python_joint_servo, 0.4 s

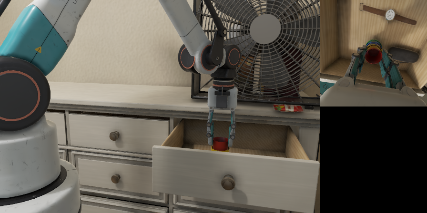R joints -10 35 140 0 90 -38, 609 98 125, 0 0 -100, 74 -67 0, 47. Torso joints 108. Camera 49 -582 415, 44 87 -22, 89 -45 0
arm.servo_j([-0.167, 0.604, 2.444, 0.000, 1.565, -0.667])
arm.gripper.move(0.047)
torso.move(0.108)

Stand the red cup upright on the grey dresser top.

arm.servo_j([-0.168, 0.596, 2.436, 0.000, 1.565, -0.666])
arm.gripper.move(0.043)
